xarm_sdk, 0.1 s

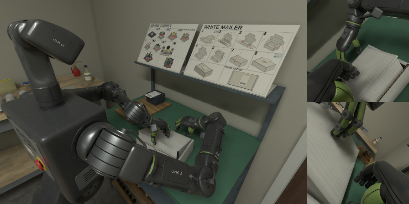R 511 -208 940, 12 34 -93, -7 94 34, 43, tips 15 18 125, 21 76 126, 4 76 125, -12 76 122, -28 78 109. L 347 -169 997, 5 -3 -100, -95 32 -6, 63, tips 16 -13 125, 21 -91 126, 4 -91 125, -12 -94 122, -28 -91 109. Base. Camera -118 -460 1501, 72 51 -48, 57 -82 -1
right.set_servo_cartesian([510.7, -207.6, 939.5, 160.1, 7.7, -178.3])
right.set_gripper_position(380)
right.move_thumb(15.1, 17.9, 124.5)
right.move_index(20.9, 75.8, 125.7)
right.move_middle(4.0, 75.8, 125.5)
right.move_ring(-12.4, 76.4, 121.7)
right.move_little(-27.6, 78.4, 109.1)
left.set_servo_cartesian([346.6, -169.2, 996.7, -176.5, -0.8, -108.5])
left.set_gripper_position(561)
left.move_thumb(15.5, -12.7, 124.8)
left.move_index(20.7, -91.0, 126.1)
left.move_middle(4.0, -91.1, 125.2)
left.move_ring(-12.3, -93.8, 121.7)
left.move_little(-27.6, -90.6, 108.7)
base.move(0.0, 0.0, 0.0)

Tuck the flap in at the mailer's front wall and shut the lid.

right.set_servo_cartesian([510.7, -207.9, 939.4, 160.1, 7.7, -178.3])
right.set_gripper_position(385)
right.move_thumb(15.3, 18.4, 124.6)
right.move_index(21.6, 76.4, 125.8)
right.move_middle(4.0, 75.5, 125.7)
right.move_ring(-12.4, 76.2, 121.7)
right.move_little(-27.2, 78.2, 108.8)
left.set_servo_cartesian([343.0, -168.9, 977.7, -177.0, -0.5, -109.0])
left.set_gripper_position(425)
left.move_thumb(15.4, -17.8, 124.3)
left.move_index(20.7, -86.9, 126.2)
left.move_middle(4.0, -85.1, 125.1)
left.move_ring(-12.2, -92.8, 121.7)
left.move_little(-27.6, -85.6, 109.7)
